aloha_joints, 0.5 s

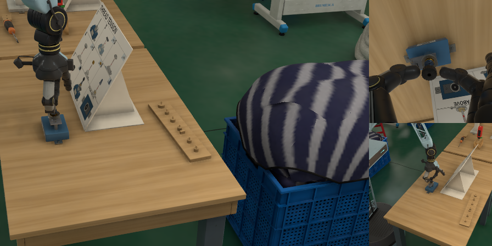R joints -11 39 7 120 -11 21 -41, 592 159 93, 0 1 -100, 40 92 1, 34, tips 0 -31 158, 30 109 169, 0 27 160, -30 111 167. Torso joints 562. Camera 251 -1349 952, 40 76 -51, 90 -43 6
[-0.188, 0.681, 0.117, 2.093, -0.185, 0.372, -0.708, 0.22, 0.000, -0.031, 0.158, 0.030, 0.109, 0.169, 0.000, 0.027, 0.160, -0.030, 0.111, 0.167, 0.562]

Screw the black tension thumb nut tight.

[-0.005, 0.708, 0.338, 2.096, -0.547, 0.418, -1.354, 0.22, 0.000, -0.030, 0.158, 0.030, 0.124, 0.158, 0.000, 0.028, 0.160, -0.030, 0.124, 0.157, 0.562]
